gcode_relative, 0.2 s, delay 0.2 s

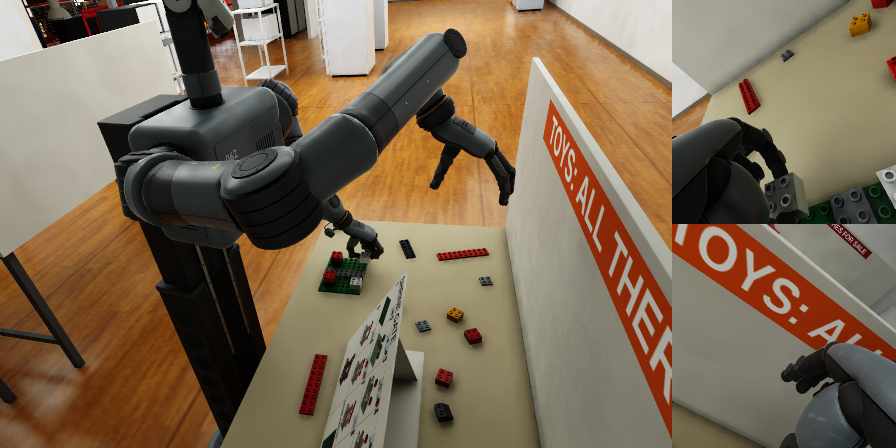R 537 50 1238, 0 0 -100, 100 0 0, 96, tips 17 -13 122, 29 106 123, 6 107 125, -18 107 121. L 226 330 799, 0 -2 -100, -92 -39 0, 15, tips 16 -25 108, 26 -67 109, 6 -45 63, -14 -42 57. Base. Camera 590 -631 1606, -36 76 -55, 92 37 -9

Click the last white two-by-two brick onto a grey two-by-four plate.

T2 G91 G1 X-1.2 Y0.4 Z-2.1 A0.0 B0.0 C0.0 S0.0
